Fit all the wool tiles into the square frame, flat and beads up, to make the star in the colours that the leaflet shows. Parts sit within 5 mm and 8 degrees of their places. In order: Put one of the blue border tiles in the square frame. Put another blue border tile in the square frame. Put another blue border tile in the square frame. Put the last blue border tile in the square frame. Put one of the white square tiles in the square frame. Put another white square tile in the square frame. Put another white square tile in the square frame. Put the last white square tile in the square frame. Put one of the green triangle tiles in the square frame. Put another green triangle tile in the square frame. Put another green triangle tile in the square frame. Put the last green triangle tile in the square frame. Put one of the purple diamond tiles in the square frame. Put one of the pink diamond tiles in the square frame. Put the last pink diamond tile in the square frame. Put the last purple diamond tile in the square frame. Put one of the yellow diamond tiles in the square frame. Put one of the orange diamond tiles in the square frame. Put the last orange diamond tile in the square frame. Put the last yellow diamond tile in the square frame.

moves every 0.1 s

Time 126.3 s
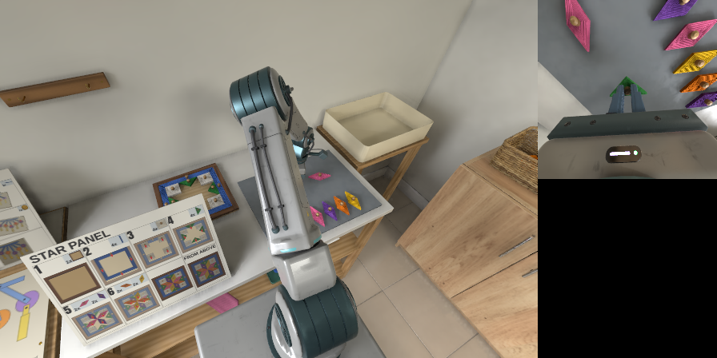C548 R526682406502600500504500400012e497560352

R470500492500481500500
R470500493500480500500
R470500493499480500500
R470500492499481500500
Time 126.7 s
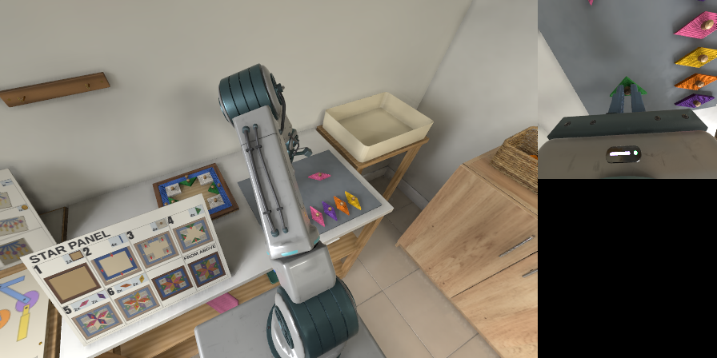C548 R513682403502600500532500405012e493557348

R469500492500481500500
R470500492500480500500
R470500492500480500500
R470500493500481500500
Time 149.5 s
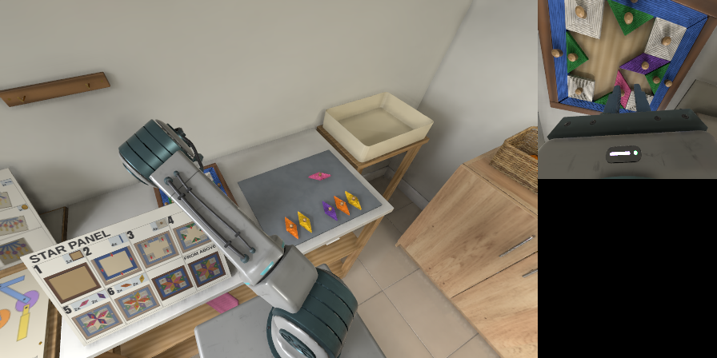C548 R427686392501600500573499432024e452572329

R550493514500508500500
R553497514500509500500
R553499514500509500500
R553499514500509500500
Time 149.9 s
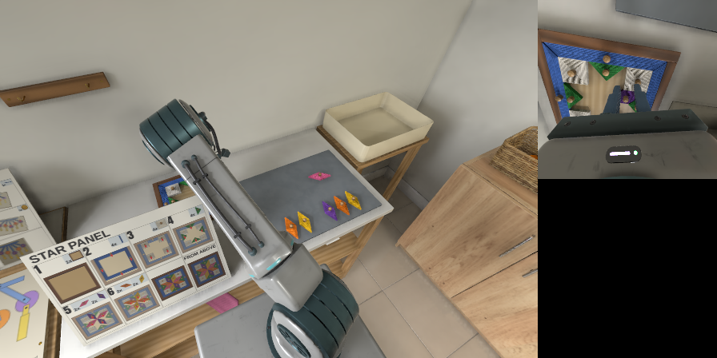C548 R449684398500600500564500423024e461566335

R553500514500509500500e520494514
R554500513500508500500
R554500514500509500500
R554499515500509500500
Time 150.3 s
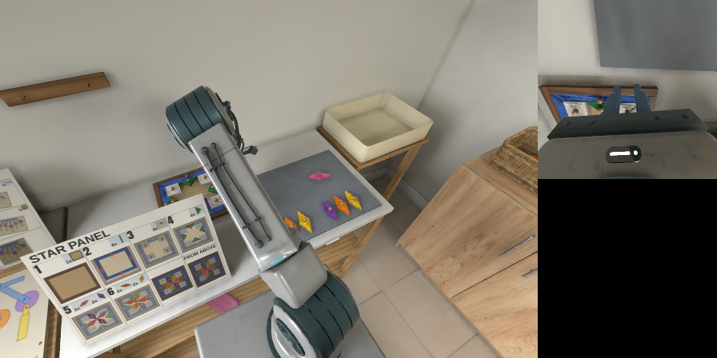C548 R471684404500600500553500415024e471563341

R553500514500509499500
R553500513500509499500
R553500513500509500500
R554500514500509500500
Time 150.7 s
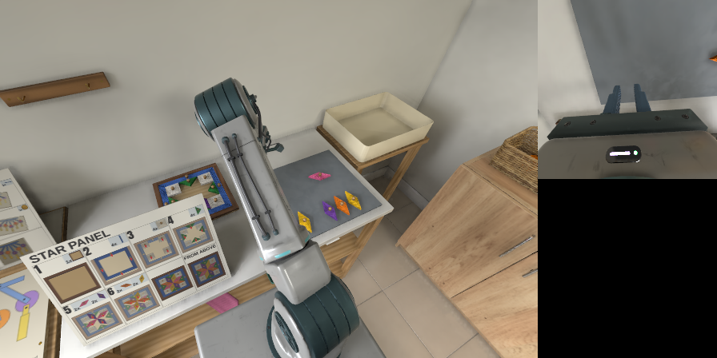C548 R494684410500600500541500409024e481563348

R554500514500509500500
R553500514500509500500
R553500514500509500500
R553500514500508500500
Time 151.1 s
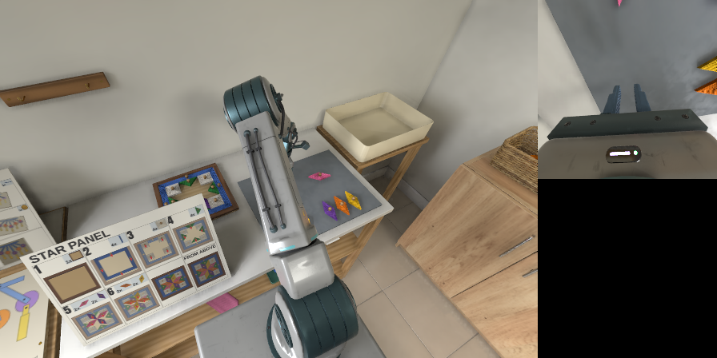C548 R516684415500600500529499404024e493565354

R553500514500508500500
R553500514500509500500
R554500514500509500500
R554501513501509500500e526515512
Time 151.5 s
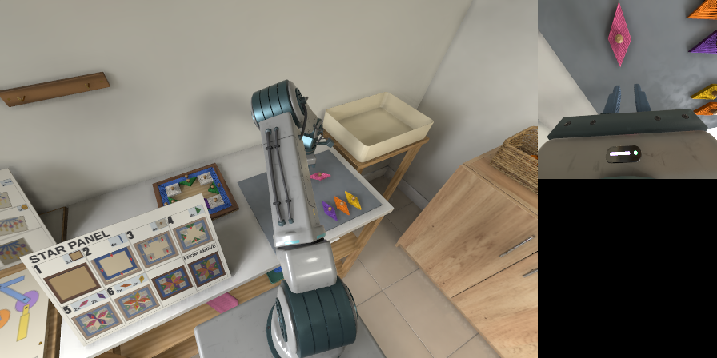C548 R539684421500600499517499401024e506570360

R552501513501509500500e526517512
R542503511500507499500e524516510
R532504508500504499500e520513507
R518507505500502500500
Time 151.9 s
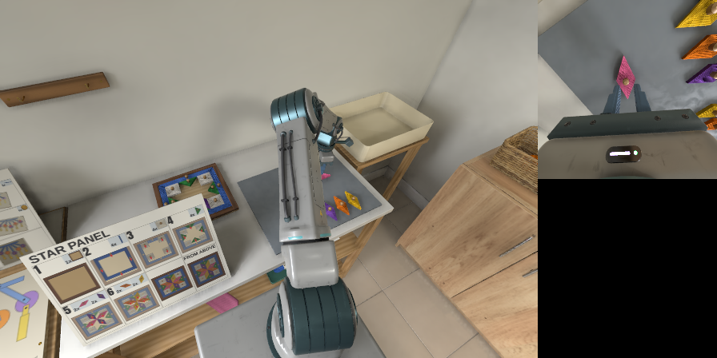C548 R555686425501600500508499400024e516576364

R507508502
hold
hold
hold
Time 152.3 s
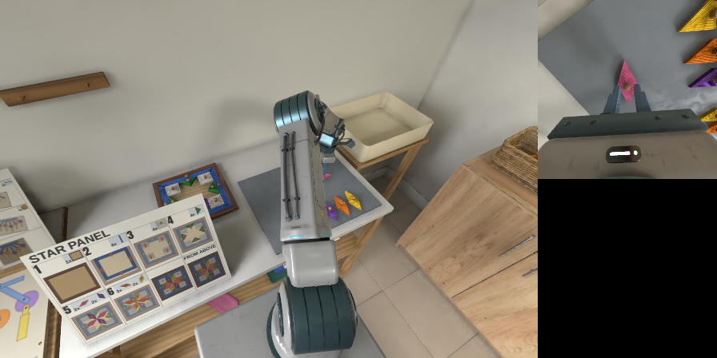C548 R556687426500600499508499400024e517578365

R500500500
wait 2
R498503500
R497506501
R497508501
R499509500
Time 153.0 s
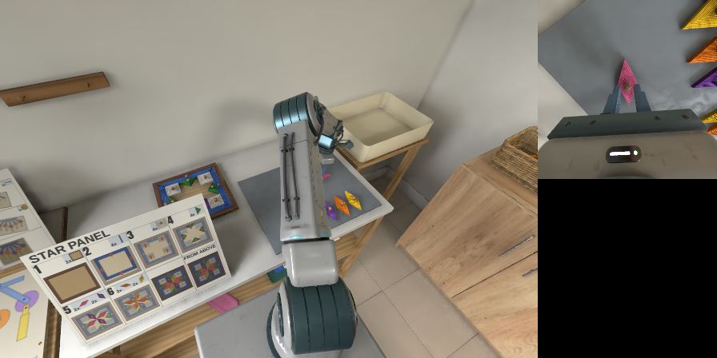C548 R555690426500600499508499400024e517580366

R500509500
R501507500
R501504500
hold
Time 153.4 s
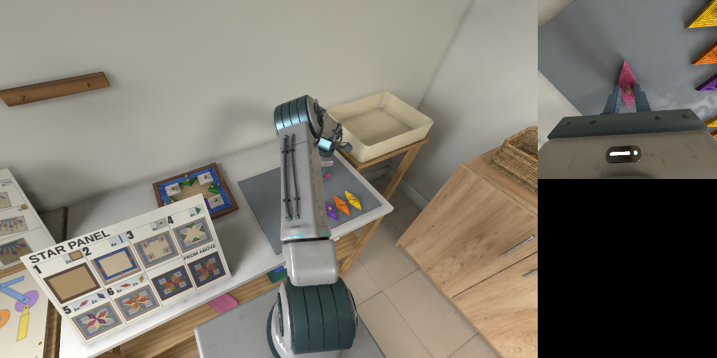C548 R556693426500600499508499400024e517582366

hold
hold
R500500500500500500477
hold
hold
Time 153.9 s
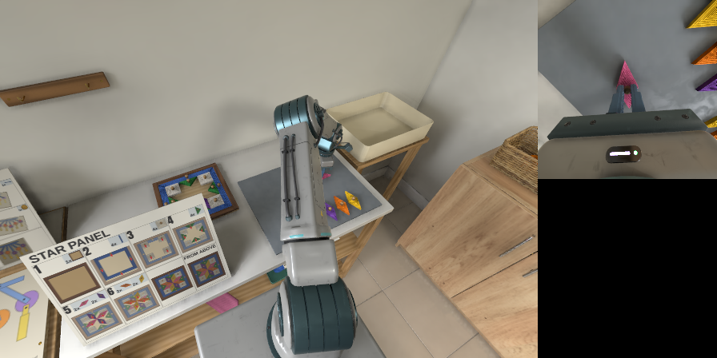C548 R556693426500600499508499400012e517582366

hold
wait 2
R500492500
R498484499
R486478498501498500500
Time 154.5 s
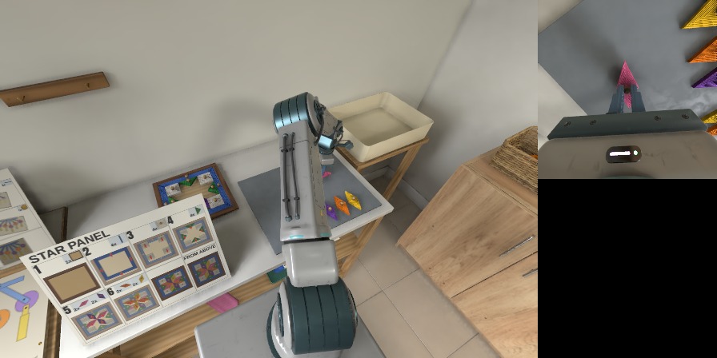C548 R555688426500600500508500400012e517579365

R471477496500496500500
R456482494500493500500
R448489493500491500500
R444495492499489500500
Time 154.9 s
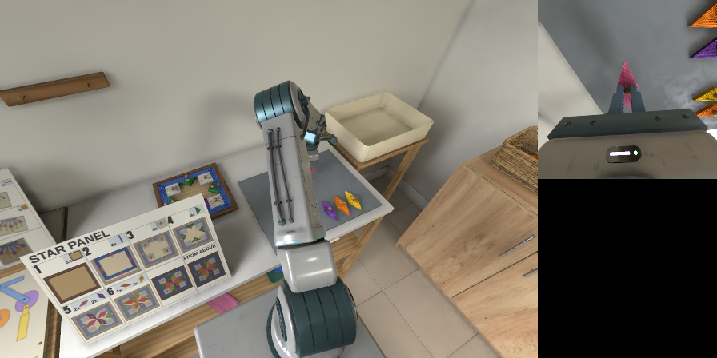C548 R536682423500600500519500402012e507571361

R444498493499489500500
R443500493500489500500
R443500492500489500500
R444500492500489500500
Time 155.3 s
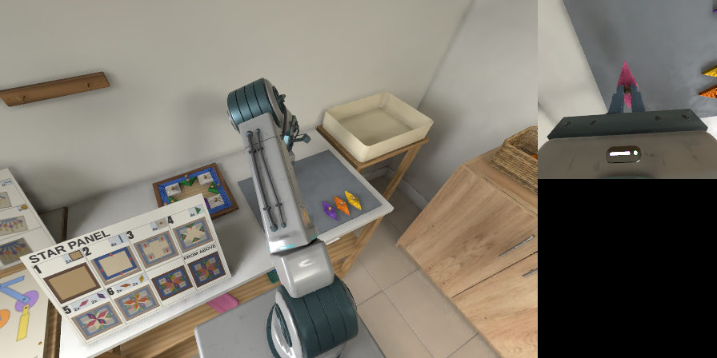C548 R512682420501600500535500406012e494567356

R444500492500489500500
R443500492500489500500e469500487
R443500492500489500500
R444500492500489500500
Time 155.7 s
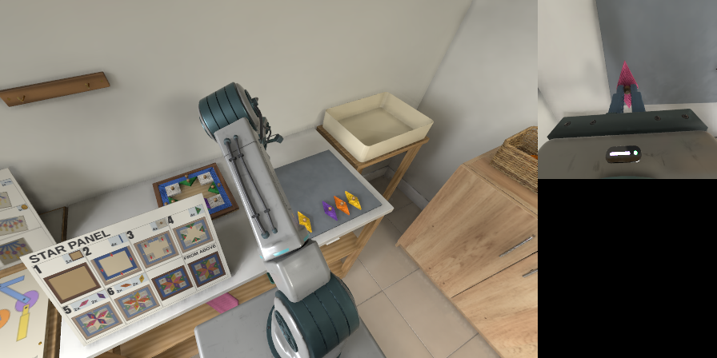C548 R488682417501600500550500413012e482567350

R444500492500489500500
R444499492500490500500
R443500492499490500500
R444500493500489500500
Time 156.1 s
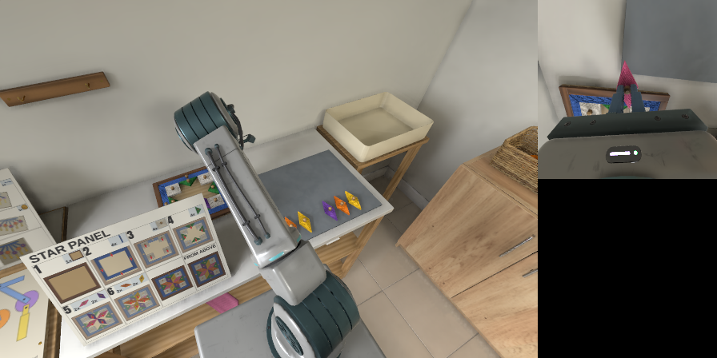C548 R464682414501600500562499422012e472568345

R444501493500489501500
R444501492500489501500
R446503492500489500500
R455505494500492500500
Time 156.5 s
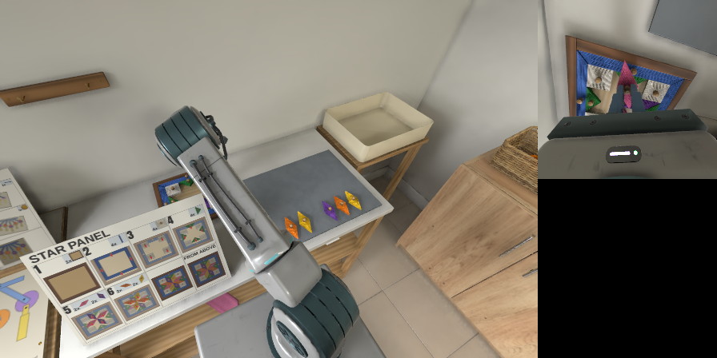C548 R441683411501600500574499433012e463574341

R466506496500495500500
R482508498
R494509499
hold
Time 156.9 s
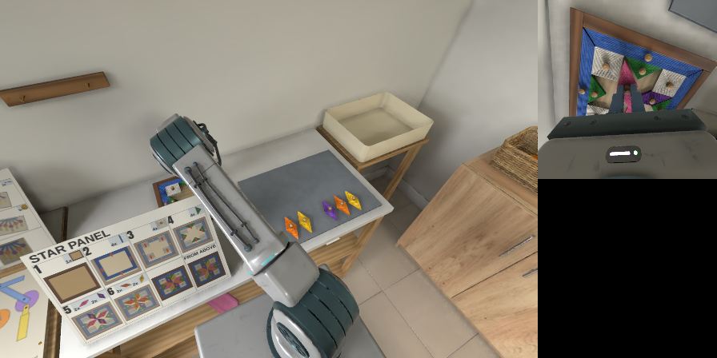C548 R435686410501600500576499435012e459579341

hold
R500500500
hold
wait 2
R501506500
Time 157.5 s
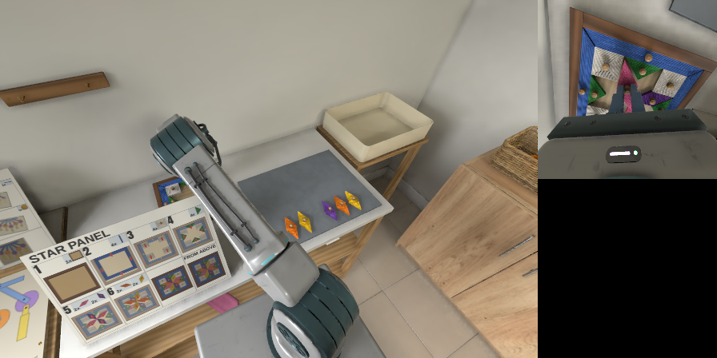C548 R434686410501600500576499435012e459579341

R501512500
R501514500
R500511500
R501508500
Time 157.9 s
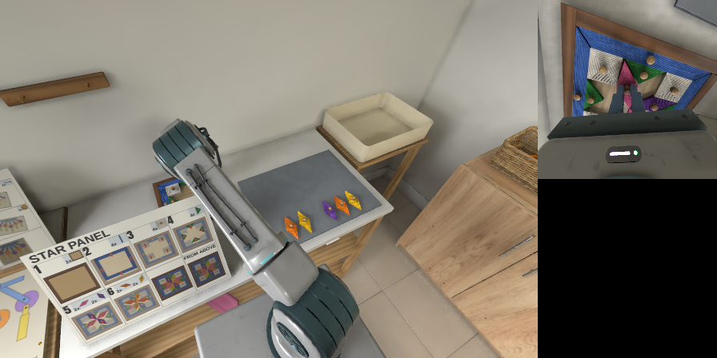C548 R435692410501600500576499435012e458582342

R501506501
R501505501
R500504500
R500502500500499500500
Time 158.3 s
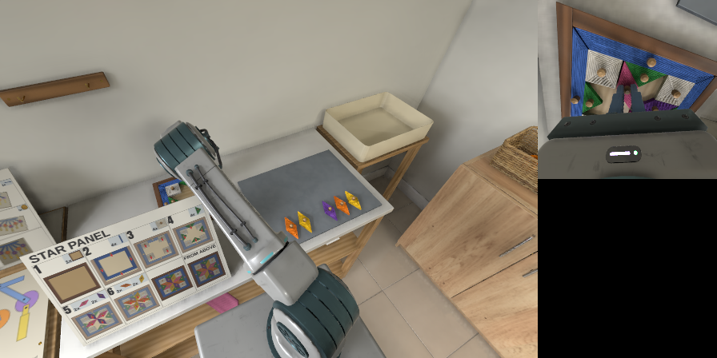C548 R435693410501600500576499435012e458583343

hold
hold
R500501500500500500512
hold
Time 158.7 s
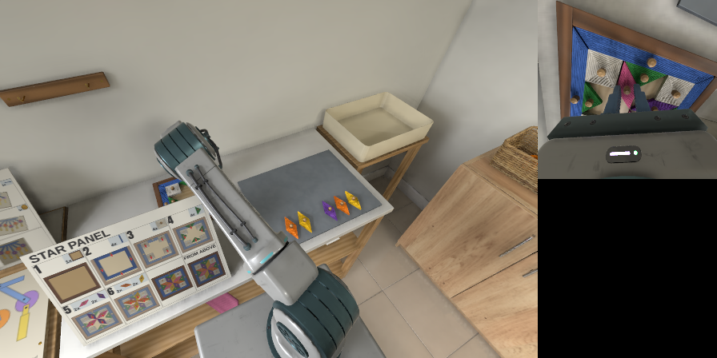C548 R435694410501600499576499435024e458584343

hold
hold
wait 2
R500492500
R502484499
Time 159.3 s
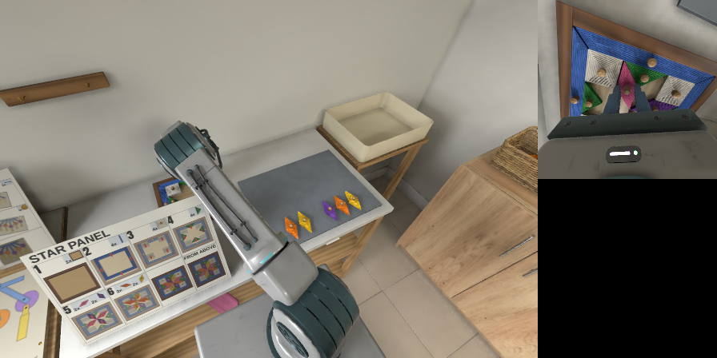C548 R435693410501600500576499435024e459583342

R514480497500497500500
R529481493500494500500
R542485491500490500500
R549491489500487500500
